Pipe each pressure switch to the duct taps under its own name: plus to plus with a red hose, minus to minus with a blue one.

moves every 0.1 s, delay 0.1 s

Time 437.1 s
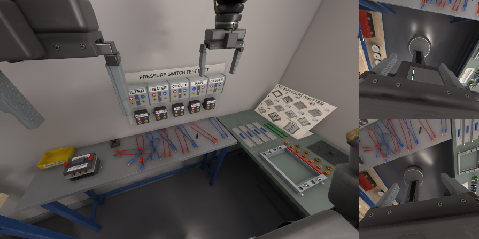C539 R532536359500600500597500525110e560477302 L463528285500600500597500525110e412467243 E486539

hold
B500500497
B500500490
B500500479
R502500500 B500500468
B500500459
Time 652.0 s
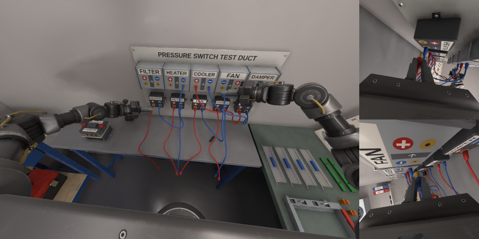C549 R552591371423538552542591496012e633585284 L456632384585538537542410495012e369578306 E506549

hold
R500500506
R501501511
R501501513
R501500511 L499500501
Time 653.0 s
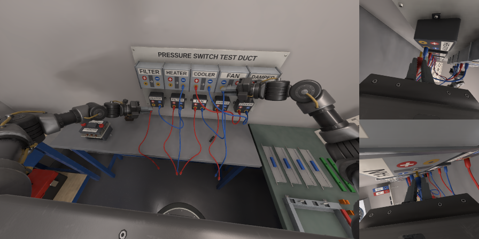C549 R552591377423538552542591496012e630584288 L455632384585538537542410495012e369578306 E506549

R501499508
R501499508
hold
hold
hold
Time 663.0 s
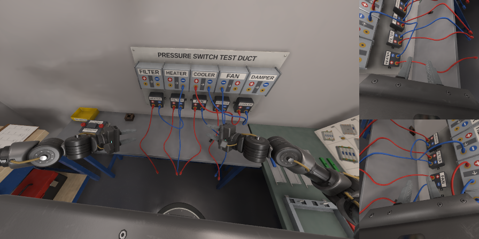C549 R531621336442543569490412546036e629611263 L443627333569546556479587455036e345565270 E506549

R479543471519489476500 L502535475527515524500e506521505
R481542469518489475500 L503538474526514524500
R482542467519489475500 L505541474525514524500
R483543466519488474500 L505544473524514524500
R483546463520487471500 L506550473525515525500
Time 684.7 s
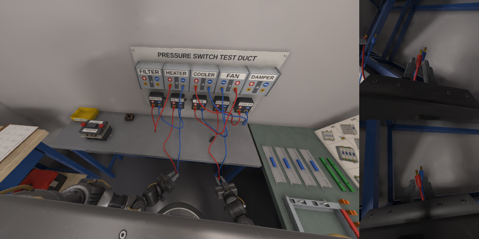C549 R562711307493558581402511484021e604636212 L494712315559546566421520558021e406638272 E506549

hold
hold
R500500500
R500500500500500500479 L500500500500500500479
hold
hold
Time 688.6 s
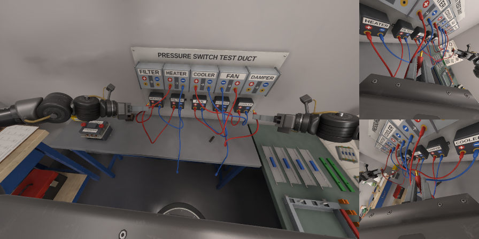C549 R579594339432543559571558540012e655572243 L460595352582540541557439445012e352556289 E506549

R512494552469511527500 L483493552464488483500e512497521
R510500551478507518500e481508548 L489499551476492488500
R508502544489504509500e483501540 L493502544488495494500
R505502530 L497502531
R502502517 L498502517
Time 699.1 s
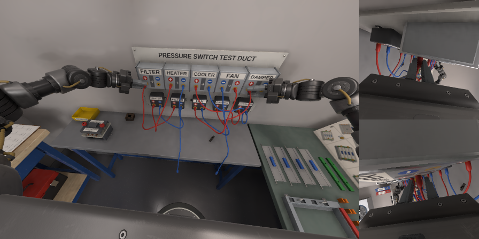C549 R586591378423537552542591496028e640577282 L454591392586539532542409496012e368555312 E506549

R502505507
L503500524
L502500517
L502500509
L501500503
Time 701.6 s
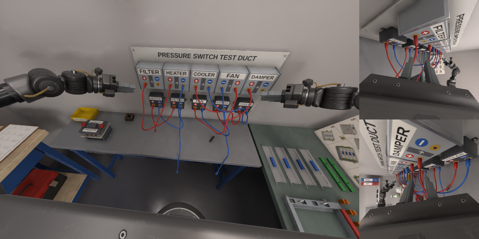C549 R593586359428540557560576523028e651573259 L444585372583540539554425461028e352551290 E506549

R492502466535488467500 L507503470542517525500
R493505471534487465508 L507508476542517527508
R496509475533487464500 L507513482542518528500
R499514481532486463500 L508519487541518528500
R502519485530487462500 L510524491540519528500
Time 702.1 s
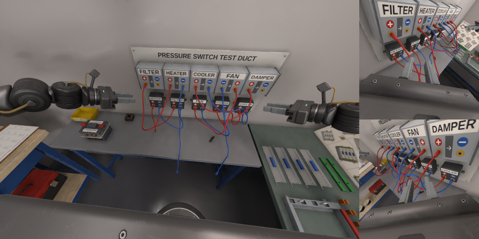C549 R590588343439542567575504566035e657564238 L447587357577543547552501415029e348551281 E506549

R503526487529487461500 L513531492539519529500
R503533488528487460500 L515539490538518530500
R501539486526486460500 L517545486536518529500e509515515
R498545483524486460500 L520551481535518529500
R494549480522487461500 L521554476532517528500
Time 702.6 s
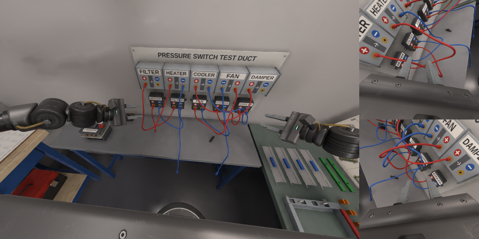C549 R591602335452543576534429562036e658561230 L454605351570546554505573432036e350557285 E506549

R490553477521488461500 L523558471530516527500
R486555474519488462500 L523558469528516526500
R484556472517489463500 L524558466527515526500
R480557469516489464500 L524558463526515526500e526567500
R479555469515489464500e480559487 L523557461525515526500e529570491
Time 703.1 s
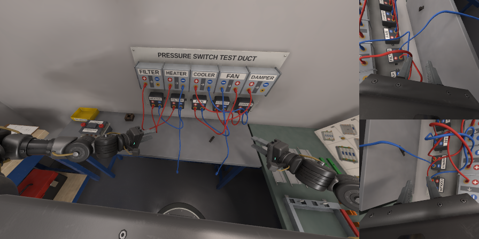C549 R585629323464544582467411533036e656574227 L465633337564549559452586481036e359580292 E506549

R477554468513489464500 L521556460525515526500e531571480
R475552467513489463500 L520556459525515527500e533570471
R473552466512489462500 L518557461525516528500e535563468
R473550467512489461500 L517559464524516528500e535553470
R475551472510489460500 L516563471523516528500e537544475
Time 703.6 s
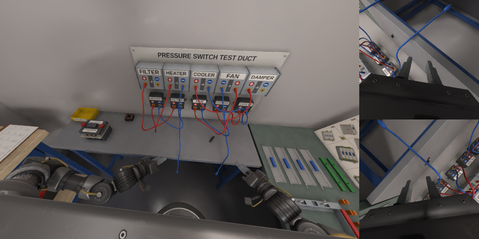C549 R573656307476543587416445504036e642604217 L476662317558551564421553530036e375614282 E506549

R478556478509489460500 L516568480521515526500e539537481
R481560487507491467500 L515571490516511520500e539531487
R485562496504494478500 L515571498509507512500
R489557505502497488500 L513563504504503506500
R494547510 L511551509
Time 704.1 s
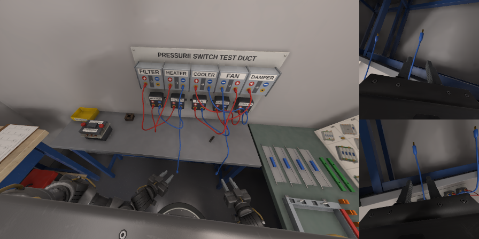C549 R563685297487542590401502485036e619626208 L484697308553550568419508558036e394632273 E506549

R496534511 L509537508
R498521509 L506523507
R499511506 L503512504
R500505502 L501506502
R500501501
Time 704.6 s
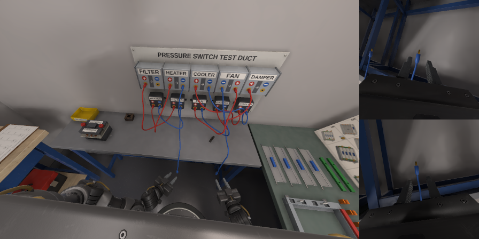C549 R561701301488542590402506484036e610633212 L488714311553551568419505558036e406638270 E506549

hold
hold
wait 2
R500499499
R500498497
R499497496
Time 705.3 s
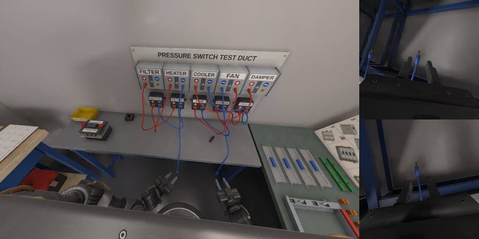C549 R561701301488542590401506484036e610633213 L489714312553551568419505558036e406638270 E506549

hold
hold
hold
R502503502496500503500 L502498503501500500500
R504507506493500506500 L505497506503500500500
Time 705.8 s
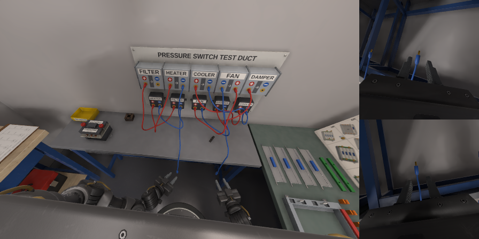C549 R560700301487542590401505484036e610633212 L489714312553551568419505558036e406638270 E506549

R504511515492500507500 L509498510504500500500
R501515522493500506500 L511502512
R497516525 L511506514501500500500
R495515525 L510507513
R496511519 L507506510
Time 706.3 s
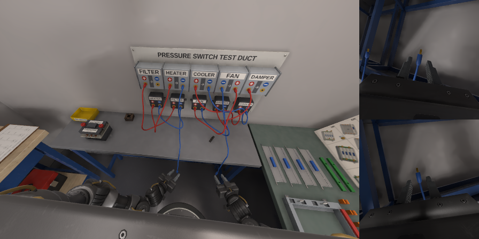C549 R560707310483550585401495484036e611633219 L493715317553548570419503559036e411639271 E506549

R497507513 L505504506
R499504505 L502502503
R500501502
hold
R500499500500500501464 L500500500500500500464
hold
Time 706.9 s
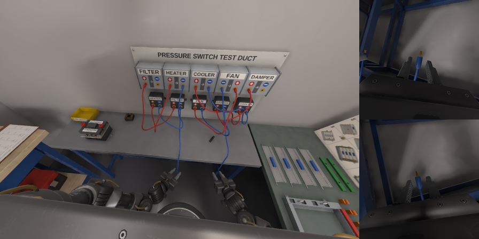C549 R560710315483550585401495484036e608636224 L495716320553548570419503559036e414640272 E506549

R500500500500500500500
hold
hold
hold
hold
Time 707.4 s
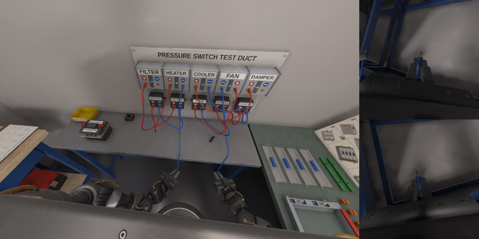C549 R560710315483550585401494484012e608636224 L495717320553548570419503559012e415640272 E506549

hold
R499493497 L500492497501500499500
R498484493500500501500 L499483494
R498470487500501502500 L499468489499499498500e480492506
R499457483499502505500 L498455486497498496500e474489508
R499442482497506515500 L498439485492494489500e468487507
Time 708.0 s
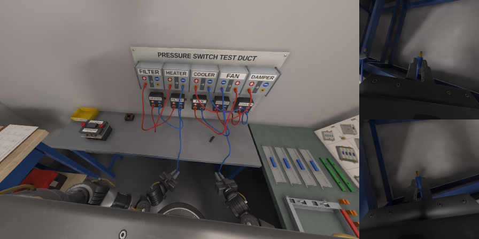C549 R559701311483550585401492485012e612633221 L495707316553547570419505558012e410638273 E506549

R500432483494509525500 L498429486486490481500e465486503
R501430489492513534500 L498425491480487475500e467485502
R504433496490515539500 L498426495477485472500e472485503
R507442504487517543500e538464511 L498431503474483469500e478485508
R510448512485517545500 L499438510471481467500e482484514
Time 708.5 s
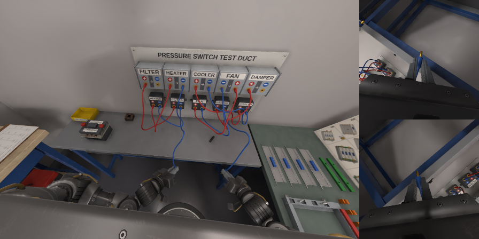C549 R560669305474550582418444508012e628620214 L494672311557549566419550533012e394631276 E506549

R514455518484517544500 L500447518469480466500e485479524
R517458520483517543500 L501455523468480467500e486472533
R517461520483516540500 L499462526470481470500e485464540
R516463519483514536500 L498467526472483473500e484457542
R516464518483513533500 L496469525473484475500
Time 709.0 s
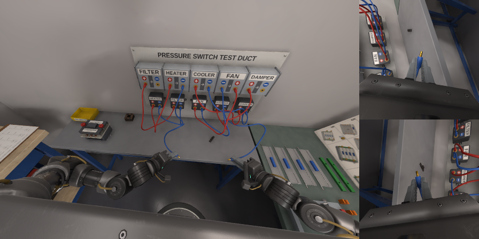C549 R567647314460549578482413545012e646598225 L493648321562549561459587472012e386619288 E506549

R516465516483512531500 L494469524473485477500
R515465515483512530500 L493468524474485478500
R515464515482511529500 L491467524474485479500
R515462514481512530500 L489466524473485479500
R516461514480512531500 L487463524472485478500e486432521
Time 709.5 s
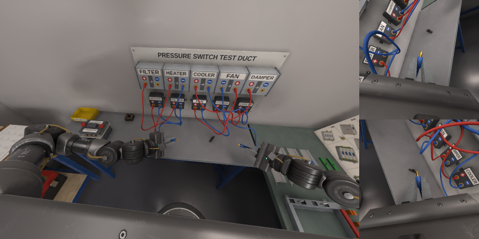C549 R575628322450547572536435567012e655578231 L490632334566550556505571430012e378593307 E506549

R515459512478513532500 L485461523470484477500
R515458511476513532500 L484459523468483477500
R515456511473514535500 L482456523465481476500
R515456512470514536500 L480455522463480476500
R516458516467515537500 L478455520461478475500e482456486
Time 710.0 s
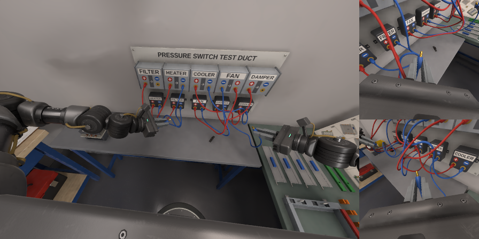C549 R583607328439544566573499568012e658563230 L482611346571551549548515414012e370561311 E506549

R517463520466515536500 L478457518460478475500
R521470528464515536500 L480462519458477475500
R524478537464514535500 L482469522457477476500
R525486546466512531500 L485479530459478478500
R524493552467511528500 L488487542461480480500e505494505
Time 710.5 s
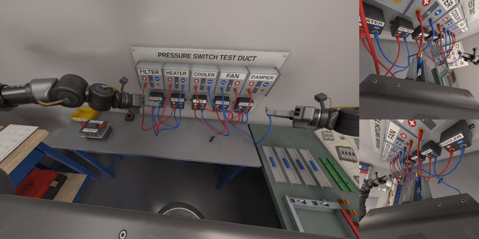C549 R594591342428540556562574526012e657565238 L472592356576552540566439456012e363546304 E506549

R519498551475508520500 L492495548471485485500e512497513
R514502547485505511500 L495500548483491491500e516499517
R509503536494502504500 L498503536493495496500
R504502523 L499502522
R501501511 L499501511
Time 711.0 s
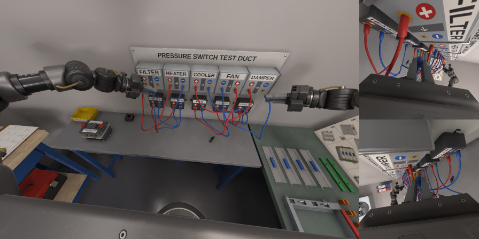C549 R602591364423538551541591496012e649572263 L469591376578551536557418494012e368545308 E506549

R500501504
R501500501 L501499501
hold
hold
hold
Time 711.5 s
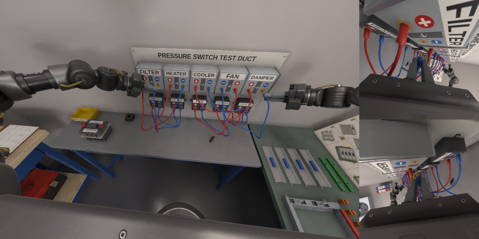C549 R602591366423538551542591496012e648572267 L469591379578551537557418494012e369545310 E506549

hold
hold
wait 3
R500500501
R501499505
R502499509
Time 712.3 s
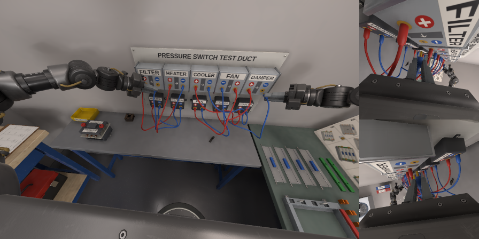C549 R602591367423538551542591496012e648572267 L469591379578551537557418494012e369545310 E506549

R502499511
R501500510
R501500508
R501500506
R501500505
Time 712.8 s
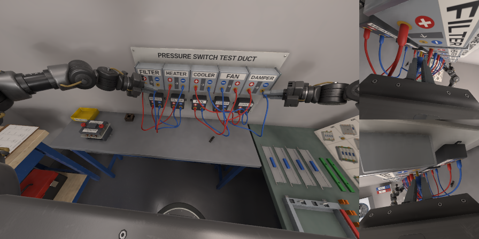C549 R603591371423538551542591496012e645571272 L469591379578551537557418494012e369545310 E506549

R501499506
R501499508
R501500509
R500500509 L499501501
hold
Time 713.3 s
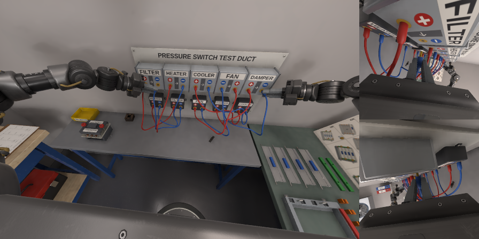C549 R603591374422538550542591496012e644569277 L469591379578551537557418494012e369545311 E506549

hold
hold
hold
R501500510
R501500516
R502500522
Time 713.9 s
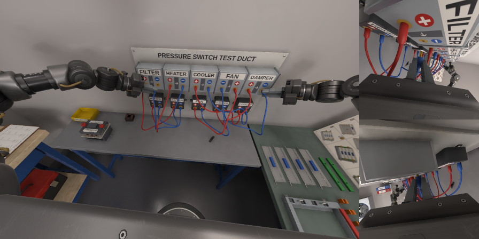C549 R603591375422538550542591496012e643569278 L468591379578551537557418494012e369545311 E506549

R502500527
R503500529
R503500530
hold
hold
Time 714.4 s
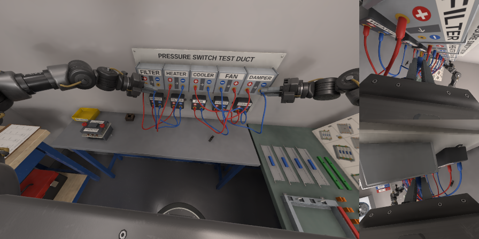C548 R603591379421539547542591495012e639565288 L469590380578551537557418493012e370545314 E506549

R502501518
R501500510
R500500504
R499500500
R500500499 L501501503
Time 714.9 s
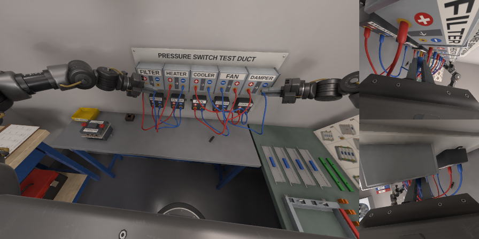C549 R603591376422539550542591495012e642568280 L468591379578551537557418494012e369545311 E506549

L501500501
R500500499500501500500 L501500500
hold
L501500500500501500500
L500499499
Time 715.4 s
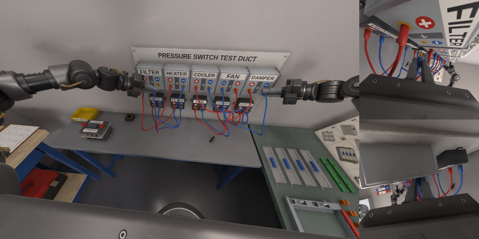C549 R604591375423538552542591496012e643569277 L469591379578551537557418494012e370545310 E506549

hold
hold
R501500498
R500499499500500500500
hold
hold
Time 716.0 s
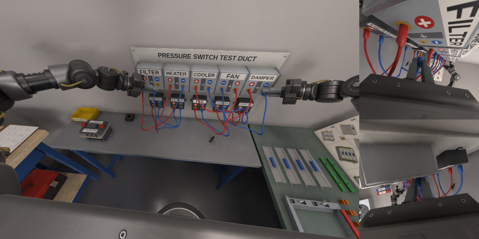C549 R603591375423538552542591496012e643569277 L469591379578551536557418493012e370545310 E506549

R501499498
R500499499
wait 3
R500500499500500500516 L500500505
L500500510
L501500511
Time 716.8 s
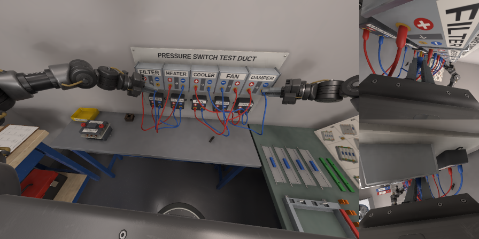C549 R603591375423538552542591496017e643570277 L469591380578551536557418493012e370545311 E506549

L501500510500499500500
L501500508
L500500506
L500499505
L500499507
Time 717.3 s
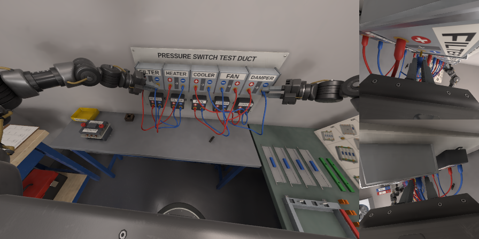C549 R603591375423538552542591496028e643570277 L469592385578551537557418494012e372546313 E506549

R500499500 L501499508
L501499509
L500499508
hold
hold
